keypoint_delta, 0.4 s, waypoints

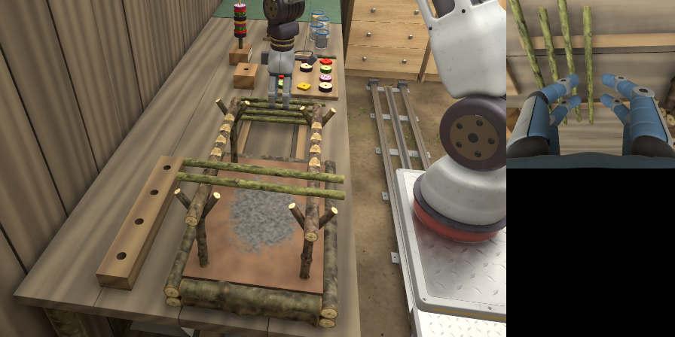R 75 542 995, 1 100 -1, -15 -1 -99, 31, tips 19 -24 147, 18 24 146, -18 23 147, -18 -24 146. Camera 1435, 0 62 79, 100 0 0

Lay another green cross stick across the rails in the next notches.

R499530502501500506499501497t500500500m500500500r500500500
